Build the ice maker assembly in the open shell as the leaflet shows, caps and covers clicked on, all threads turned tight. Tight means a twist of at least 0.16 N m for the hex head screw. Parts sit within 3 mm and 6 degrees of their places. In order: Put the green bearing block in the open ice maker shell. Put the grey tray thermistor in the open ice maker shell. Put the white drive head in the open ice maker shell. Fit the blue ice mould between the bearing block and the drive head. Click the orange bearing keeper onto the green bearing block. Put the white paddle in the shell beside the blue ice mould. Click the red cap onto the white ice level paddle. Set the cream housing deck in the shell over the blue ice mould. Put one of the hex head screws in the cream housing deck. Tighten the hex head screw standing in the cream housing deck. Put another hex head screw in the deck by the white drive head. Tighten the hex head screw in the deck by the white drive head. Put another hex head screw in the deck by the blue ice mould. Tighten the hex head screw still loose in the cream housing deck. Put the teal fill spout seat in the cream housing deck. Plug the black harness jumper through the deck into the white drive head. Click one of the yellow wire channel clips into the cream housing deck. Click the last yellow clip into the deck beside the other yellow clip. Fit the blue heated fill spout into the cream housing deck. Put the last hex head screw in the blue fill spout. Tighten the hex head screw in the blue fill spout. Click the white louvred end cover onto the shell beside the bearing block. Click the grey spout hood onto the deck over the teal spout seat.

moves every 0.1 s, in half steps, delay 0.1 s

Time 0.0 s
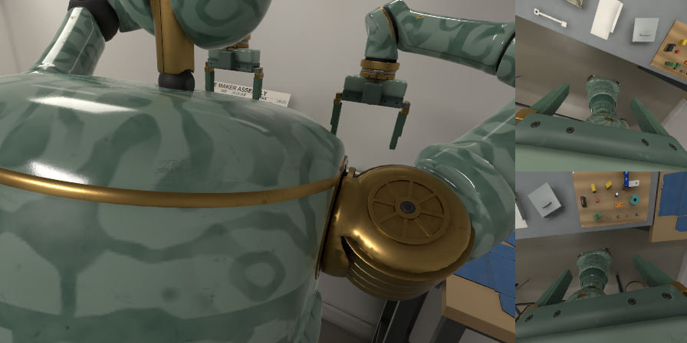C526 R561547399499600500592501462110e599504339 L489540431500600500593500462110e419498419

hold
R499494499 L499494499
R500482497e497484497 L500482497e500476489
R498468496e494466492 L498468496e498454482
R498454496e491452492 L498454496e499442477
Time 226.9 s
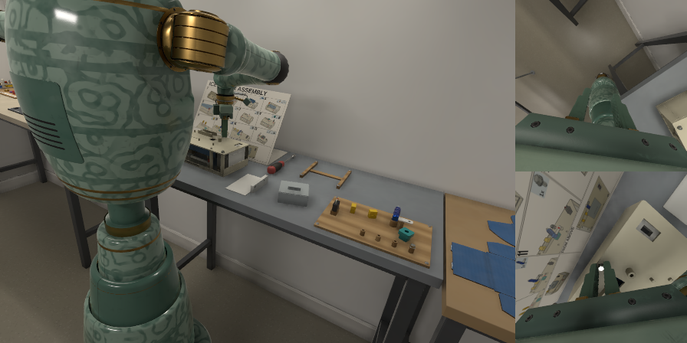C526 R475594534499600499522499403019e515521477 L364580537500600500599500513038e300509508

hold
R499500499500492500500
R499500499500452500500
R499500499500408500500
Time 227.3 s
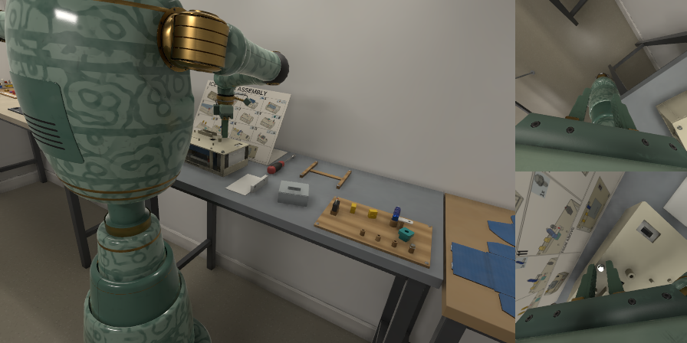C526 R475594534499600499528499404019e515522477 L364580537500600500599500513038e300509508

R500498500500384500500
R501498499500378500500
R501500499499378501500
R500500500499378501500
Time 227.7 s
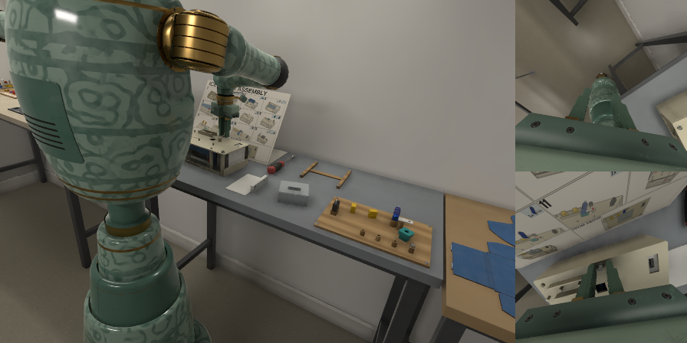C526 R475594534500600499594500465019e515526476 L364580537500600500599500513038e300509508

R500500500499380501500
R499498499501380501500
R499500499501378501500
R500500500500378500500
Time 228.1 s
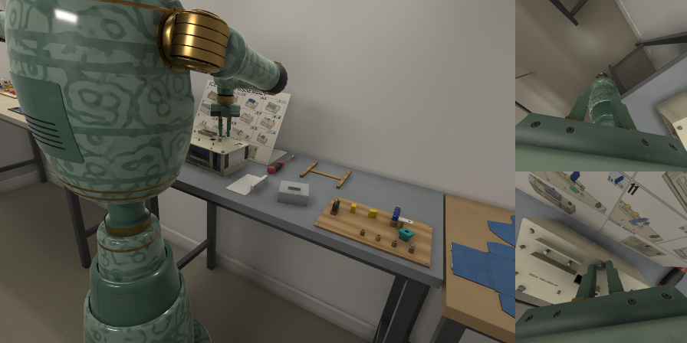C526 R475594534499600499592501539019e514530474 L364580537500600500599500513038e300509508

R500500500500380500500
R500498500499378501500
R499498499499378501500
R499500499500378500500
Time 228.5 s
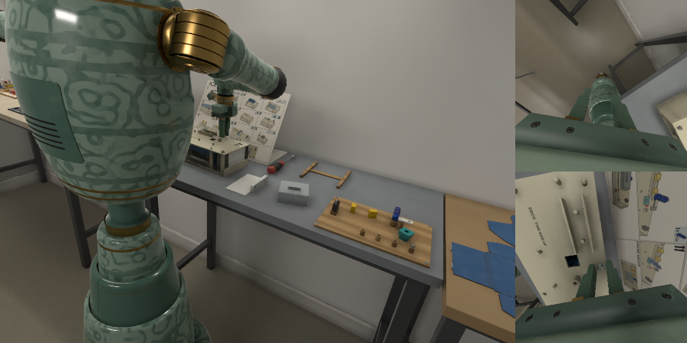C526 R475594534499600499529501596019e513533474 L364580537500600500599500513038e300509508

R500500500501380501500
R500500500501380501500
R501500499500380500500
R500498497500378500500
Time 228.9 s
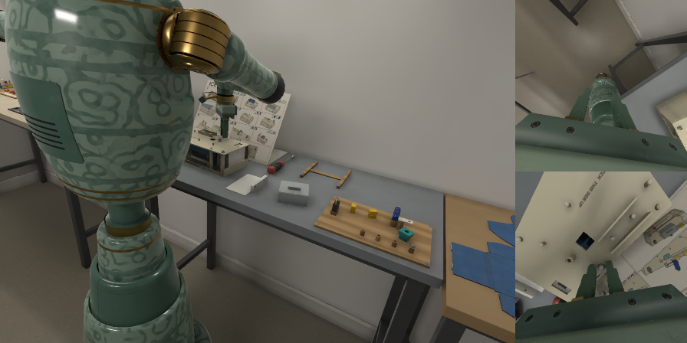C526 R475594534500600499437500578019e513535473 L364580537500600500599500513038e300509508

R499498499499378501500
R500500500500378503500
R500500500501380501500
R500500500501378501500
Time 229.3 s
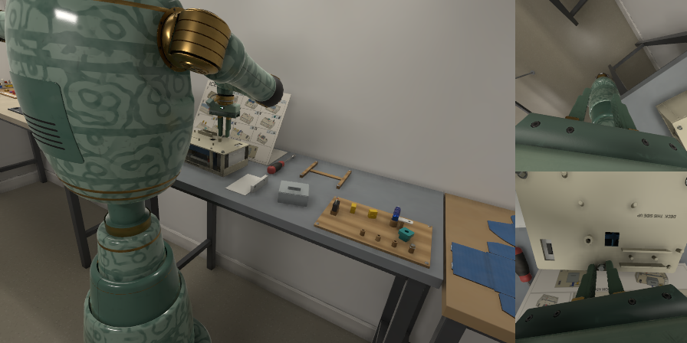C526 R475594534499600499401499512019e512538472 L364580537500600500599500513038e300509508

R499498499500378500500
R500498500500386500481
R500500500500428500500
R499500499499472501500
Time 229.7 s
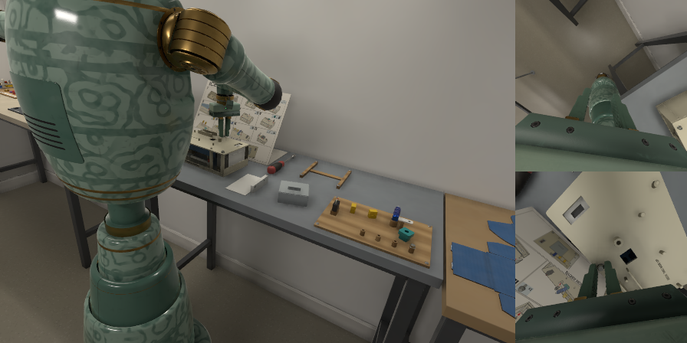C526 R475594534500600499423499436009e511540472 L364580537500600500599500513038e300509508

hold
R499500499500508500500
R499500499501550499500
R500500500500594500500
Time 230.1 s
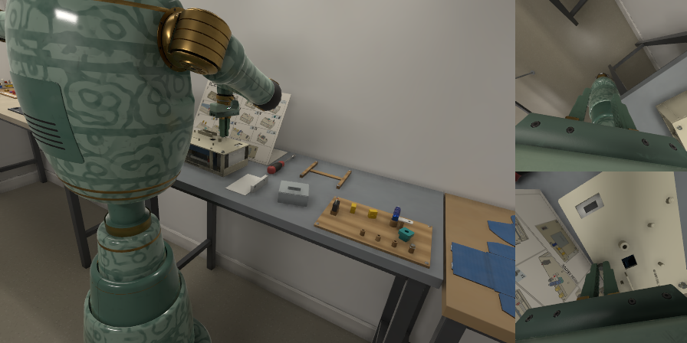C526 R475594534500600499423499436009e511539472 L364580537500600500599500513038e300509508

R500500500500616500500
R500500500501620499500
R501500499501620499500
R501500499500622500500
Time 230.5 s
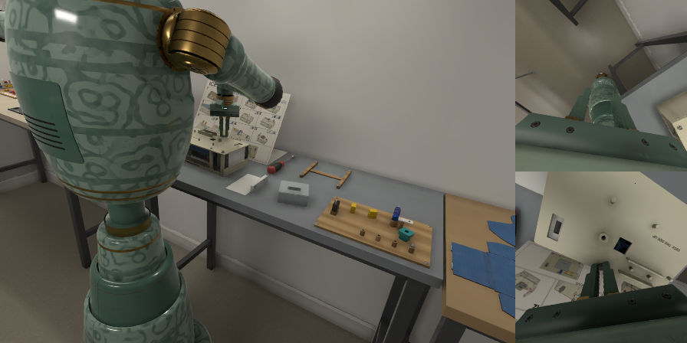C526 R475594534499600500403499523009e512537472 L364580536500600500599500513038e300509508

R501500499499622499500
R501500499500622497500
R501500499500620497500
R501500499499620499500
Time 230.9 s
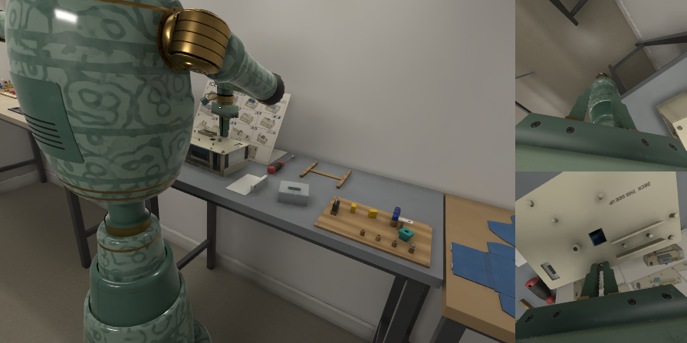C526 R475594534499600500446500584009e513535473 L364580537500600500599500513038e300509508

R501500499499622499500
R501500499499622499500
R501500499500622497500
R501500499500622497500
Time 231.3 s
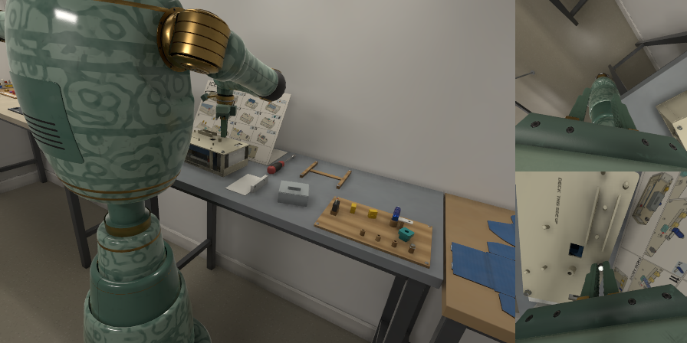C526 R475594534499600499529501596009e514532474 L364580537500600500599500513038e300509508

R501500499500622500500
R503500497500622500500
R503500497499622499500
R503500497499620499500
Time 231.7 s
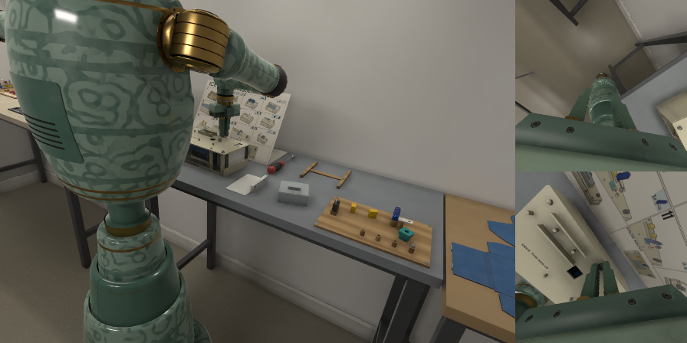C526 R475594534499600500592501539009e514529475 L364580537500600500599500513038e300509508

R503500497500620497500
R503500497500622497500
R503500497499622499500
R503500497499620499500
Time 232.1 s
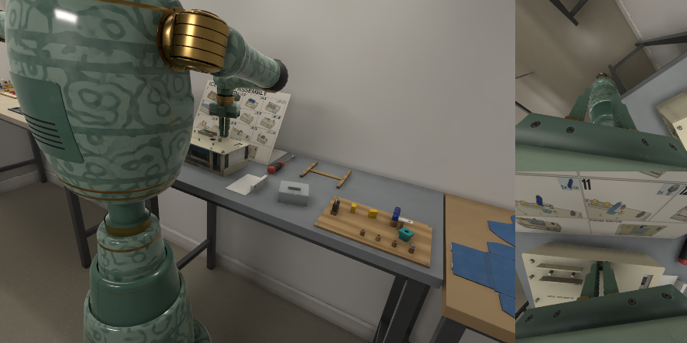C526 R475594534499600499589500454009e515525476 L364580537500600500599500513038e300509508

R503500497500622497500
R501500499500614497500
R501500499499572499500
R501500499500528500500
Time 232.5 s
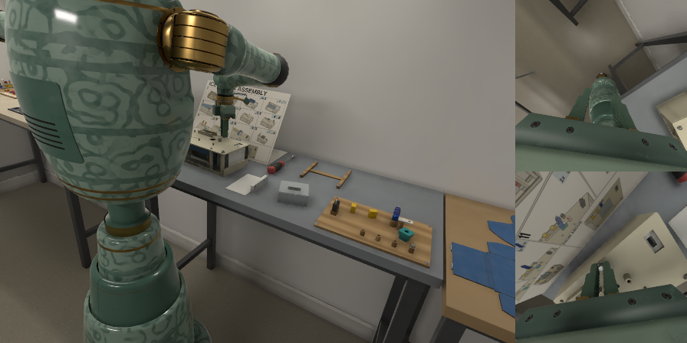C526 R475594534499600499527499404009e515522477 L364580537500600500599500513038e300509508

hold
hold
R501500499499498499510
hold
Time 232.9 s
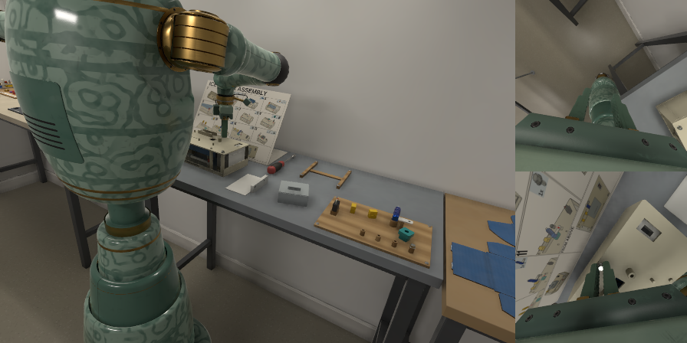C526 R475594534499600499522500402009e515522477 L364580537500600500599500513038e300509508

R500500497500500500500
hold
R500500500500492500500
R499498501500450500500
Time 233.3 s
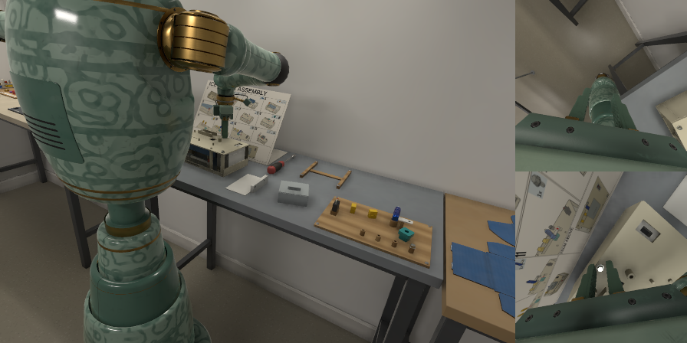C526 R475595534499600499524499403019e515522477 L364580537500600500599500513038e300509508

R500498500500406500500
R499500499501384501500
R499500499500380503500
R500500500499378501500
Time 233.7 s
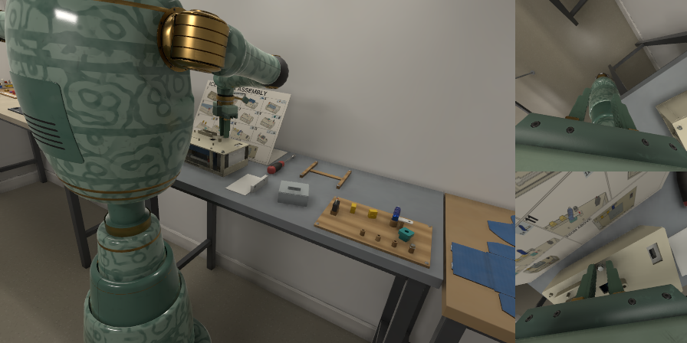C526 R475595534499600500577500436019e515526476 L364580537500600500599500513038e300509508

R501500499500378500500
R500498500500378500500
R499498499500380500500
R499500499500380500500
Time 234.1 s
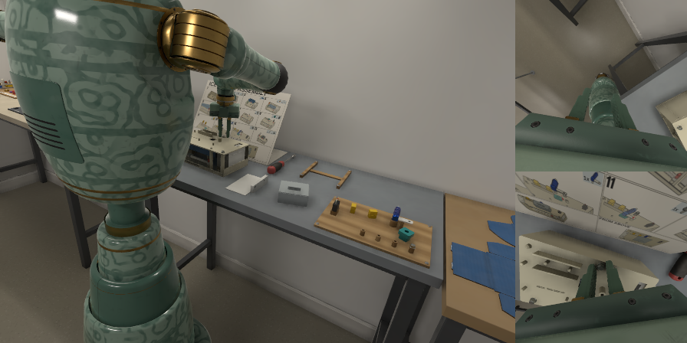C526 R475594534499600499598501519019e514529475 L364580537500600500599500513038e300509508

R500500500500378500500
R500500500499378501500
R500498500499378501500
R499500499501380501500
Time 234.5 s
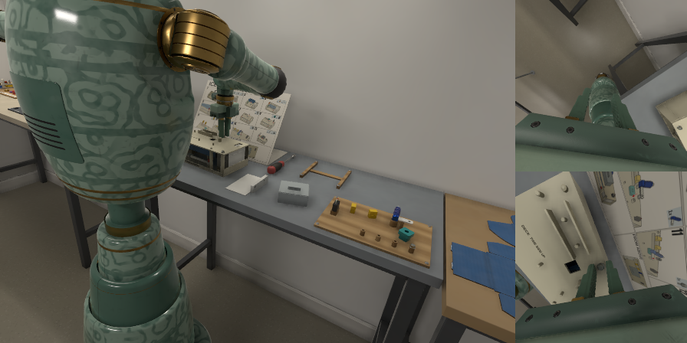C526 R475594534499600499539501592019e513532474 L364580537500600500599500513038e300509508

R500500497501380501500
R501498499500378500500
R500500500500378500500
R499500501499378501500
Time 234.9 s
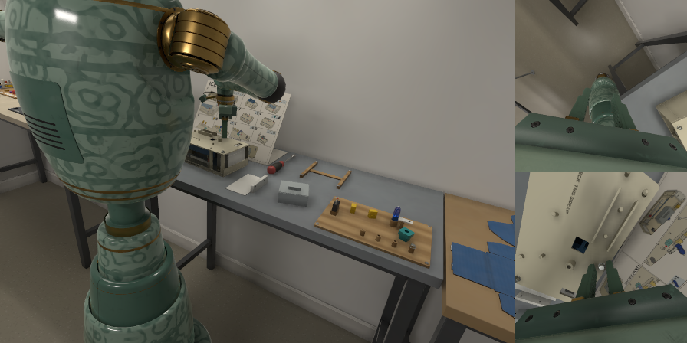C526 R475594534499600499455500589019e513535473 L364580537500600500599500513038e300509508

R500500500499378501500
R499498499501380501500
R500500497501380501500
R501498499501378501500
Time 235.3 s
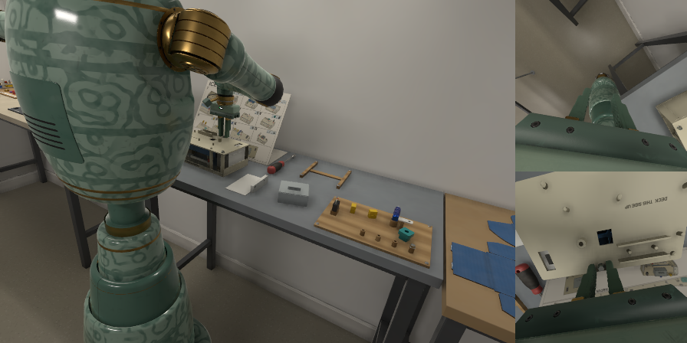C526 R475594534499600499406500533019e512538472 L364580537500600500599500513038e300509508

R500500500500378500500
R500500500500378500500
R500500500499386501481
R500498500499428501500
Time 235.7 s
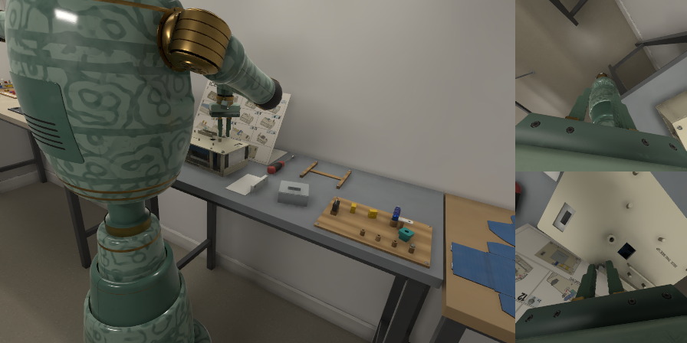C526 R475595534500600499419499441010e511540472 L364580537500600500599500513038e300509508

R499498499500472500500
hold
R499498499500508500500
R499500499500548500500
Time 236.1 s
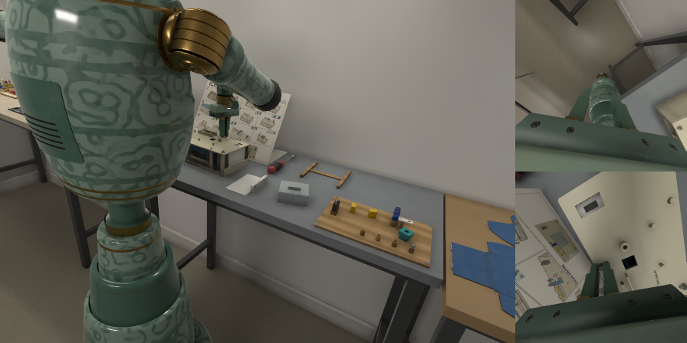C526 R475595534500600499427499432009e511540472 L364580537500600500599500513038e300509508

R499500499500590500500
R500500500500612500500
R500500500501616499500
R501500499501618499500
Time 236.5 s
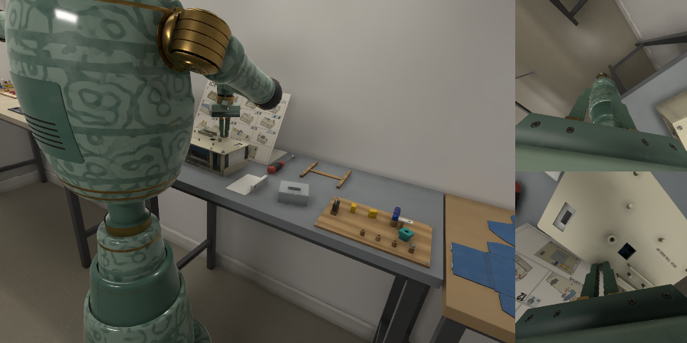C526 R475595534499600499400499499009e512538472 L364580536500600500599500513038e300509508

R501500499501618499500
R501500499499616499500
R501500499499618499500
R501502499500618497500
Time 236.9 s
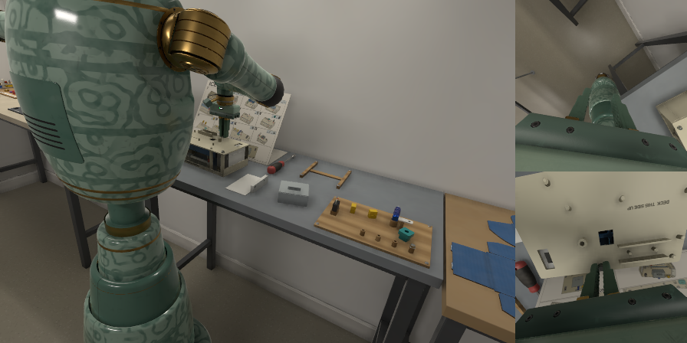C526 R475595534499600499433500574009e513536473 L364580537500600500599500513038e300509508

R501502499500618497500
R501502499499616499500
R501502499499618499500
R501502499499618499500
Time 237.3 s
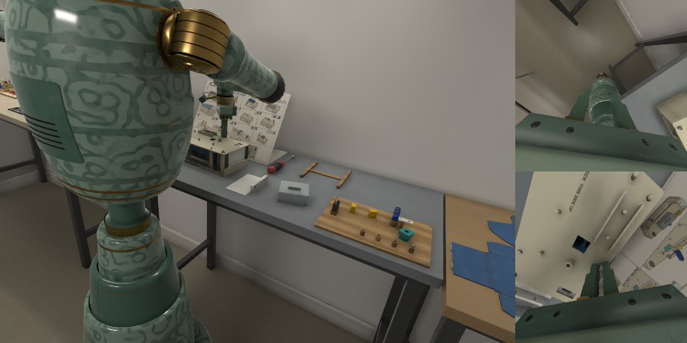C526 R475595534499600499500501600009e513533474 L364580537500600500599500513038e300509508

R501502499500618500500
R501502499501616499500
R501502499500616497500
R501502499499618499500
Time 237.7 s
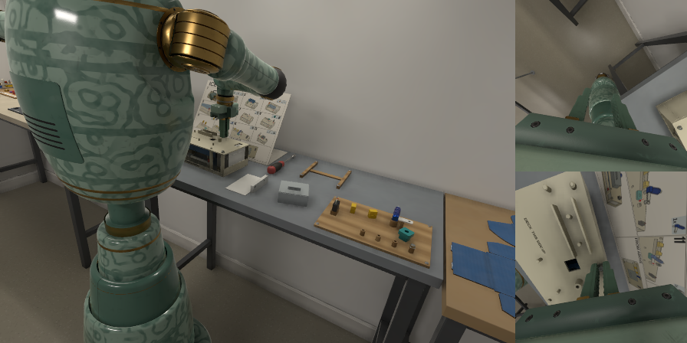C526 R475595534499600500575501567009e514531474 L364580536500600500599500513038e300509508

R503502497500618500500
R503504497500618500500
R503504497499618499500
R501504499499618499500
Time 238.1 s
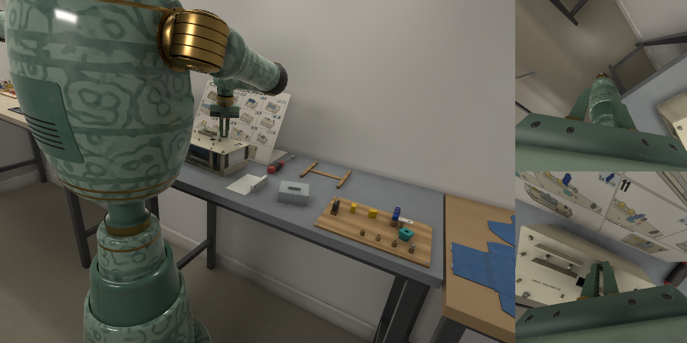C526 R475595534499600500599501488009e514528475 L364580537500600500599500513038e300509508

R501504499499614499500
R501504499499604499500
R501504499499590499500
R501504499500576497500
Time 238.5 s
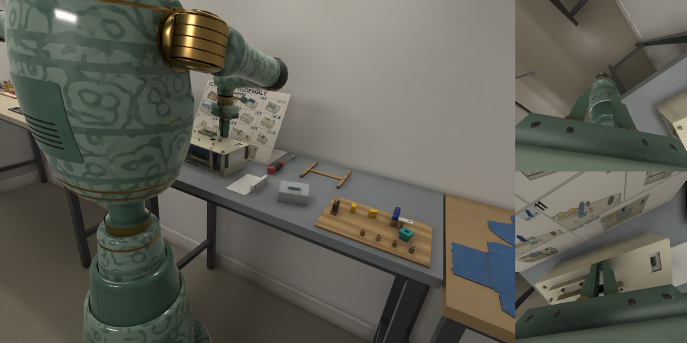C526 R475595534499600499562500422009e514525476 L364580536500600500599500513038e300509508

R501504499501564499500
R501504499500540500500
hold
hold
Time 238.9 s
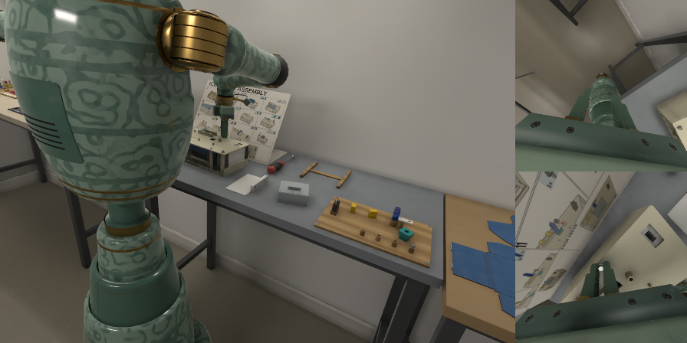C526 R475595534499600499530500405009e515523476 L364580536500600500599500513038e300509508

R501510499
R501518499
R501524499
R501526499499502499500
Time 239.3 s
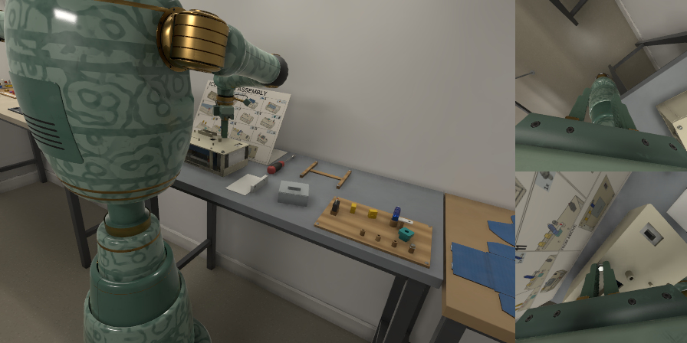C526 R475595534499600500529500404009e514524476 L364580536500600500599500513038e300509508

R501526499499510499500
R501526499500518500500
R501526499499514501500
hold
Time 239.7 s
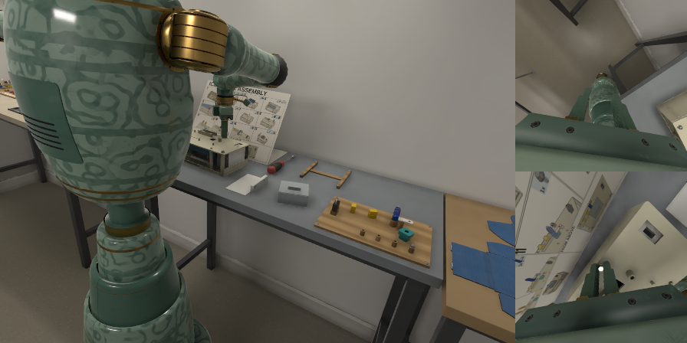C526 R475595534499600500522500402010e514523477 L364580536500600500599500513038e300509508

hold
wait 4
R501526499499500499500
hold
hold
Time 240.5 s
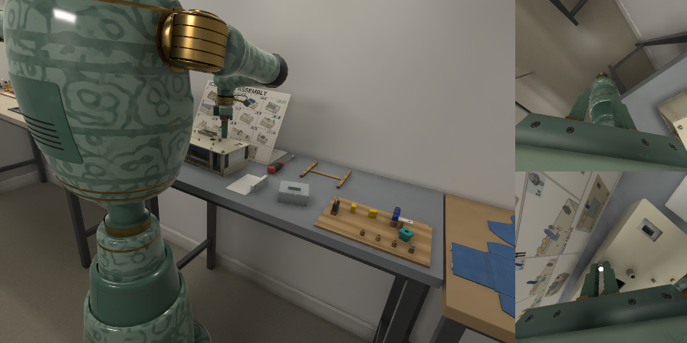C526 R475595534499600500521500402010e514523477 L364580536500600500599500513038e300509508

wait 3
R501518499
R500508497
R500504497
R501500499500500500510
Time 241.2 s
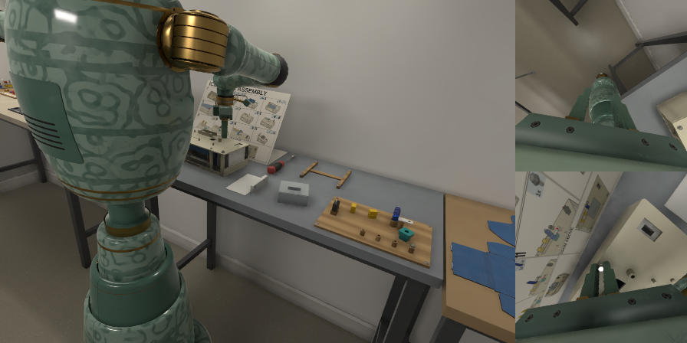C526 R475595534500600499521500402010e515523477 L364580537500600500599500513038e300509508

R501500499500500500509
hold
R499500499
R499496499
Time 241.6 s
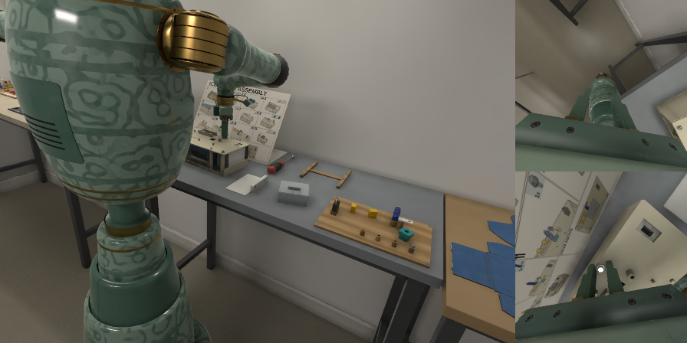C526 R475595534500600499520499402019e515523476 L364580537500600500599500513038e300509508

R500486497
R505476494
R529472475500506500500
R555476453500514500500
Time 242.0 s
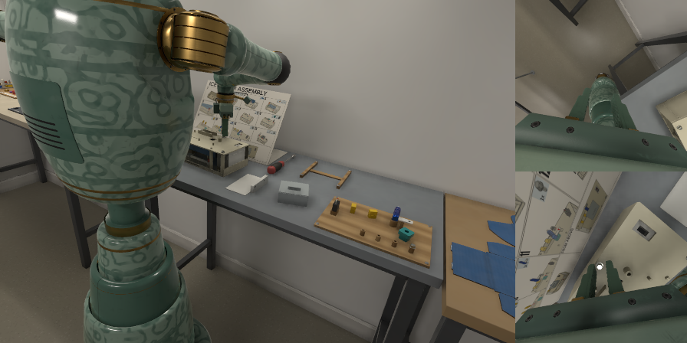C526 R479590531500600500518500402019e518520475 L364580537500600500599500513038e300509508

R578482430500520500500
R590486417499522501500
R596492411497524500500
R597494410497524500525
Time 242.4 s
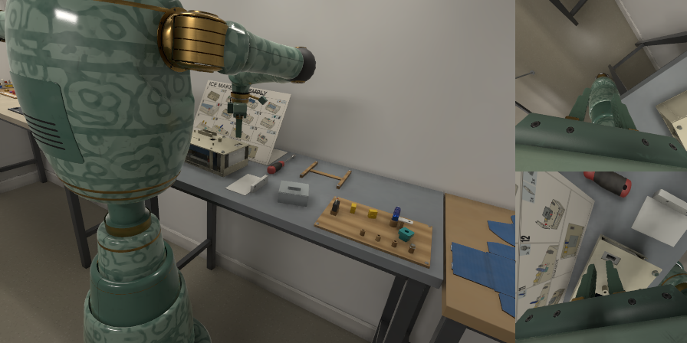C526 R495588517500600500504500400019e535516459 L364580536500600500599500513038e300509508

R596498409499524499500
R597500410500524500500
R597500410500526500500
R597502410497526500500
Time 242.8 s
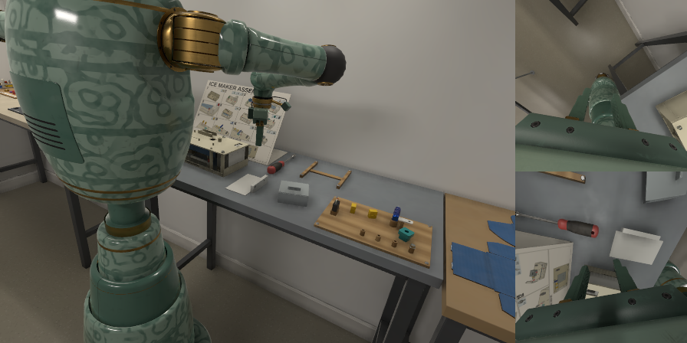C526 R517588496499600500484500401044e548514437 L364580536500600500599500513038e300509508

R597502410497524500500
R597504410499524499500
R597504410499524499500
R596506411499524499500
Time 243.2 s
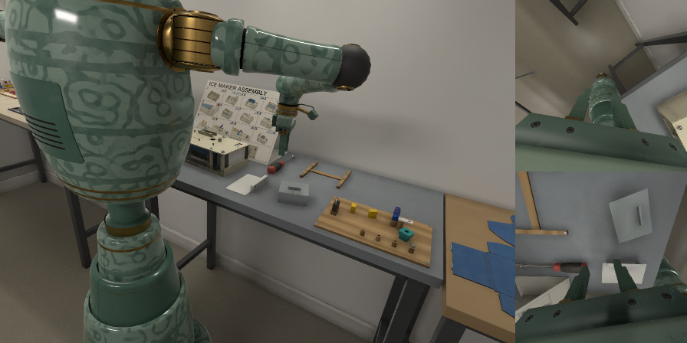C526 R535588480500600500469500405044e552512413 L364580536500600500599500513038e300509508

R594508413500524500500
R596508411500524500500
R596508411499524499500
R596510411499524499500
